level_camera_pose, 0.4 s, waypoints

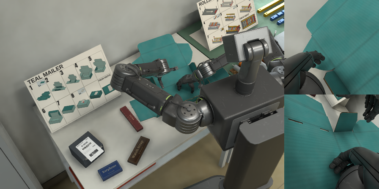R 168 1377 1189, 0 100 0, -94 0 35, 56, tips 13 5 105, 18 74 105, 4 73 105, -10 75 102, -23 75 92. L 13 1300 1198, 3 100 -5, 41 -6 -91, 81, tips 13 31 89, 18 -110 90, 4 -110 90, -11 -111 88, -26 -106 69. Base. Camera 1391, -4 76 65, 100 5 0
R542844547500600500406500535056t500500500i500500500m500500500r500500500l500500500 L503825549503600495541494409081t500500500i500500500m500500500r500500500l500500500 B500500500

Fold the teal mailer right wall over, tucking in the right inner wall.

R542847547500600500406500535061t501500499m501510501l500501499 L504832547503600495541494409081t501500500i501500499
